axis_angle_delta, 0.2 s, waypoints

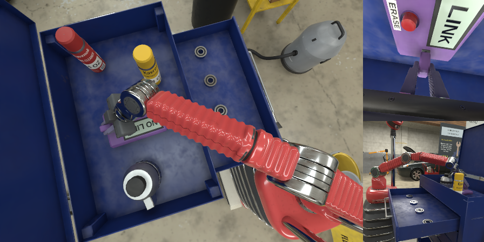R 532 756 972, -2 70 -72, -100 -3 0, 23. Camera 405 503 1530, 13 -4 -99, -29 -96 0

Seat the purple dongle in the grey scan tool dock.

position: 0.0 0.0 -1.0; gripper: 0.0
